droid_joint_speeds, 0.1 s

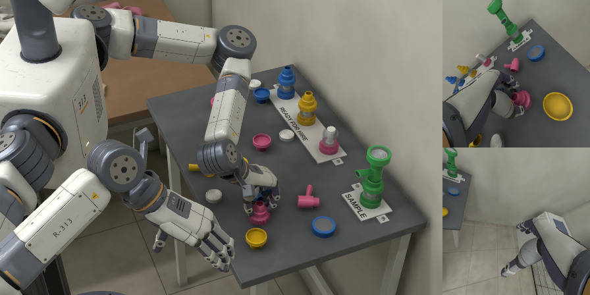R joints 114 88 -83 135 85 -86 47, 400 -330 319, 0 0 -100, 100 0 0, 96, tips 15 -12 123, 21 106 124, 4 106 125, -13 107 122, -28 104 102. L joints 75 19 -101 109 43 -103 128, 485 55 35, 0 0 -100, -80 -60 0, 31, tips 15 -21 125, 24 -67 126, 6 -68 126, -10 -40 66, -22 -39 60. Torso joints 738. Base. Camera 561 -1046 1186, -11 74 -66, 99 14 -1

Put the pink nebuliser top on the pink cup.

[0.00, -0.01, 0.00, 0.00, 0.00, 0.00, 0.01, 0.00, 0.000, 0.000, 0.000, 0.000, 0.000, 0.000, 0.000, 0.000, 0.000, 0.000, 0.000, 0.000, 0.000, 0.000, 0.000, 0.44, 0.17, 0.02, 0.08, 0.53, -0.09, 0.20, 0.84, -0.002, -0.056, -0.009, -0.009, 0.029, 0.002, 0.000, 0.023, -0.011, 0.001, -0.009, -0.017, 0.007, -0.010, -0.020, 0.000, 0.000, 0.000, 0.00]
